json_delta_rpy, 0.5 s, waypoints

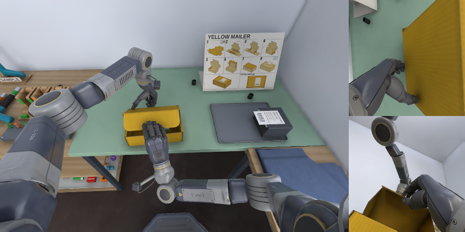R 446 86 916, 96 30 -2, 2 1 100, 1, tips 15 38 125, 21 52 125, 4 56 126, -13 55 122, -27 51 109. L 599 123 856, -31 52 -80, -50 63 60, 86, tips 15 3 124, 20 -98 125, 4 -96 125, -12 -96 122, -27 -96 107. Base. Camera 108 -3 1401, 62 -3 -78, -4 -100 0

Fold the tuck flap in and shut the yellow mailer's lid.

{"right": {"position": {"x": 7.0, "y": -3.4, "z": -21.1}, "rotation": {"roll": -0.2, "pitch": 10.6, "yaw": 0.0}, "grip": 0.16, "thumb": {"thumb_x": 0.0, "thumb_y": -9.4, "thumb_z": -0.8}, "index": {"index_x": -0.6, "index_y": 10.4, "index_z": -0.6}, "middle": {"middle_x": 0.0, "middle_y": 9.7, "middle_z": -0.7}, "ring": {"ring_x": 0.4, "ring_y": 11.0, "ring_z": 0.5}, "little": {"little_x": -0.3, "little_y": 11.4, "little_z": -0.1}}, "left": {"position": {"x": -3.2, "y": -0.6, "z": -1.0}, "rotation": {"roll": -0.1, "pitch": 0.8, "yaw": -0.6}, "grip": 0.72, "thumb": {"thumb_x": 0.3, "thumb_y": -0.6, "thumb_z": 0.1}, "index": {"index_x": 4.8, "index_y": 10.6, "index_z": 1.9}, "middle": {"middle_x": 0.0, "middle_y": -0.2, "middle_z": 0.0}, "ring": {"ring_x": 0.0, "ring_y": -0.2, "ring_z": 0.0}, "little": {"little_x": 0.1, "little_y": -0.6, "little_z": -0.5}}, "base": {"forward": -0.1, "left": 0.1, "turn_left": 0.0}}
